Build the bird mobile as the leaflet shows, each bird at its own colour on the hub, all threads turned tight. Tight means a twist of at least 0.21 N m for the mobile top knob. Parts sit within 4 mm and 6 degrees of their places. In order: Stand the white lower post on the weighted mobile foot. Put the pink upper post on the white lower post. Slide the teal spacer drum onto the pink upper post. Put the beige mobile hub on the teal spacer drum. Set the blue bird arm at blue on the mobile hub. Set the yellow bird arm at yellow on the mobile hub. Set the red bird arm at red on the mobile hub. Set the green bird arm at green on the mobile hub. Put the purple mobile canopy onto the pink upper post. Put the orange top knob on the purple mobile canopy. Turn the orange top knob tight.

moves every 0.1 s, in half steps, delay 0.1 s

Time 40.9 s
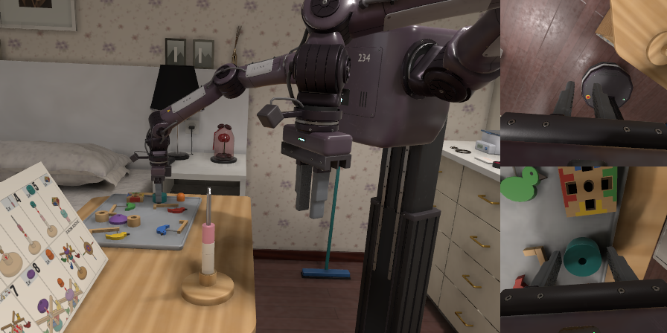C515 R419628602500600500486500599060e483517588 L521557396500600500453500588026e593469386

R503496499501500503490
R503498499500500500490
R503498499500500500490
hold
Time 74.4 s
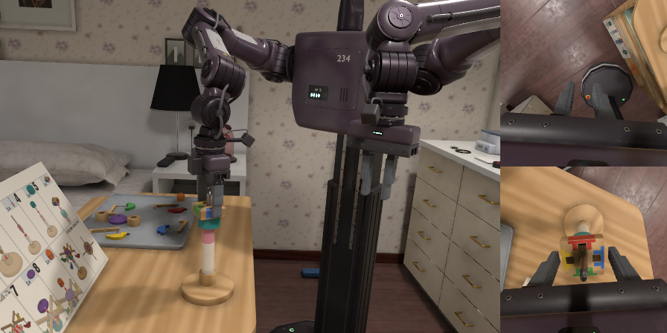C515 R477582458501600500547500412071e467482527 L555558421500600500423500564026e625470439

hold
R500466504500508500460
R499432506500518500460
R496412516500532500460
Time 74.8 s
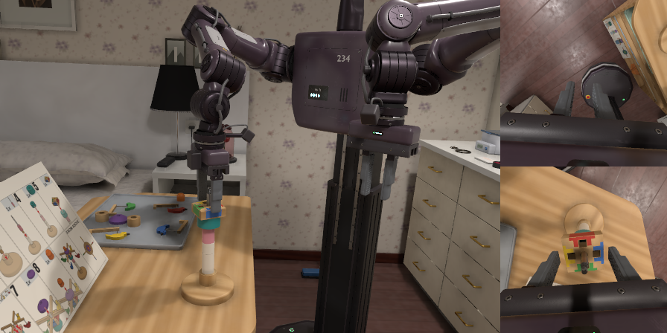C515 R477579459500600500544500410071e467480528 L555558421500600500423500564026e625470439

R491410531500548500460e491460536
R480430557500554500466e481456555
R472462582500554500500e469472571
R468502596501554498500e457502577
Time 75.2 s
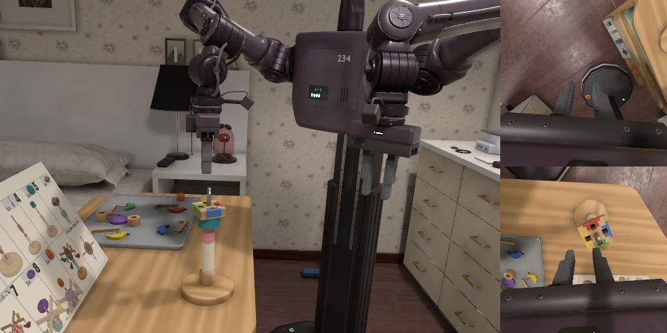C515 R474560467500600499508499400018e463471537 L555558421500600500423499564026e625470439

R468530596501556498500
R468548589502556501500
R472556582502554501500
R475564581500554500500
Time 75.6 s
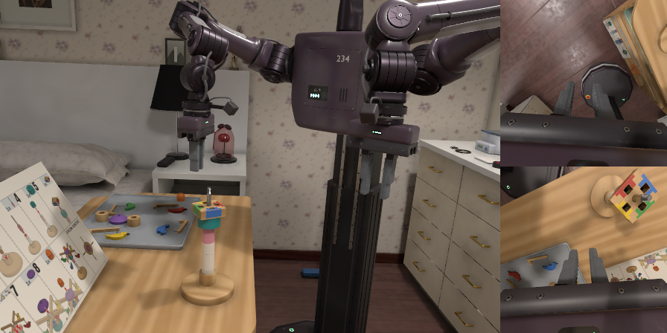C515 R466568487500600500466500406016e453474555 L554557421500600500423500564026e625470439

R474566579500554500500
R475568577501554498500
R476570575500554500500
R477574573500554500500
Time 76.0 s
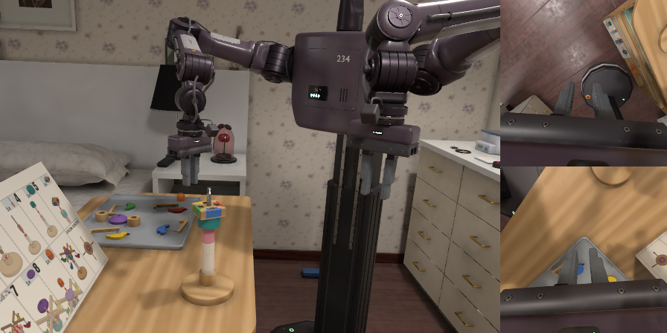C515 R460583504501600500431500428016e447484570 L555558421500600500423500564026e625470439

R477576569500556500500
R479576568500556500500
R480578566502554501500
R480580562502554501500e501554543
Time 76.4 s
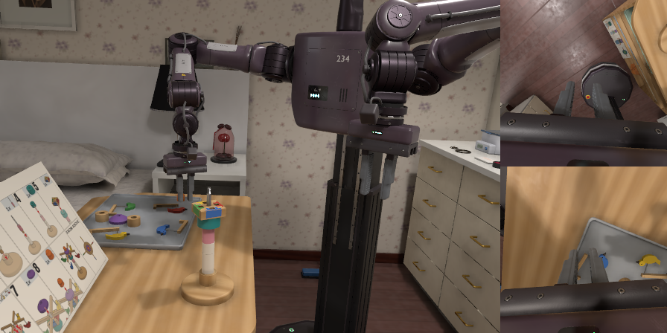C515 R455600519500600500407500463016e445494582 L555558421500600500423500564026e625470439

R481578555500552500500
R485574544499542502500
R491562527499530502500
R498536513500516500500
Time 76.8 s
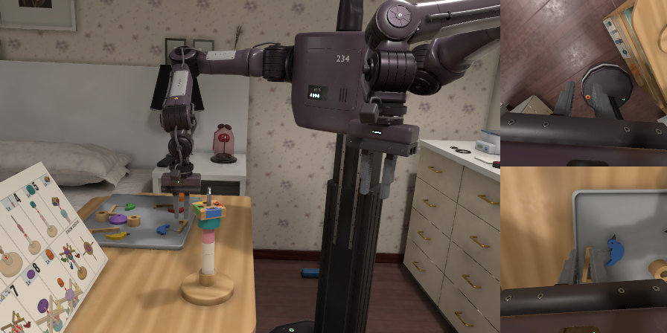C515 R451617529500600500400500497016e446504590 L554557421500600500423500564026e625470439

hold
R502498501
hold
hold
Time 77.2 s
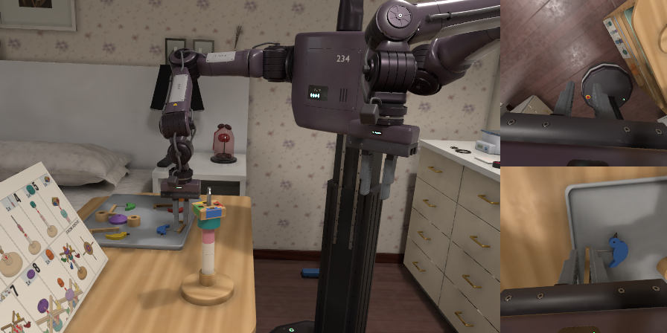C515 R451620530500600500400500502016e446506590 L555558421500600500423500564026e625470439

hold
R503498499
R504498497
hold
R502498501
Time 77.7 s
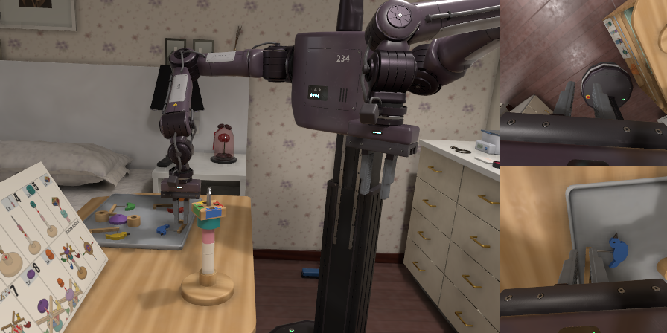C515 R451620530500600500400500501016e446506589 L554558421500600500423500564026e625470439

hold
hold
B502502495
B506507481
B512512465
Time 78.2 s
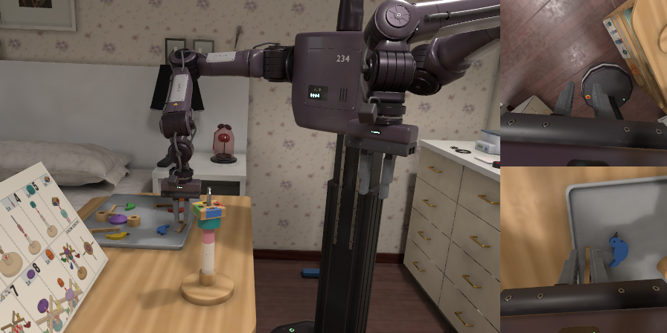C515 R451620530500600500400500502016e446506590 L554557421500600500424500565026e624470438

B515515457
B514513461
B508508476
hold
